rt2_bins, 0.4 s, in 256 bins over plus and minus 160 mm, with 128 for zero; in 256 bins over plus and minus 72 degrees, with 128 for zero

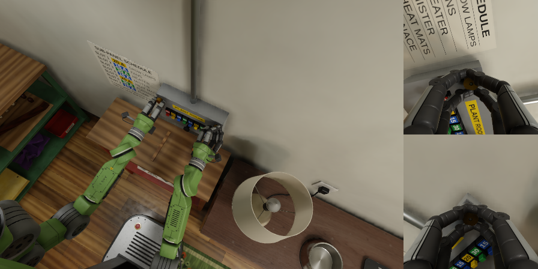R 664 -127 1164, 100 0 -1, 0 -66 -75, 0, tips 19 -7 146, 18 -1 142, -18 7 146, -18 -1 143. L 662 132 1163, 100 0 0, 0 -26 97, 0, tips 20 -2 142, 18 -9 147, -18 0 143, -18 8 147. Base. Camera 296 -211 1972, 36 14 -92, 45 -89 4

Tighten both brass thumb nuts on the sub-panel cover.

0 128 128 128 113 128 128 214 128 99 142 128 166 148 128 165 149 128 91 148 128 128 128 114 128 128 216 128 158 140 128 91 149 128 91 148 128 166 149 128 128 128
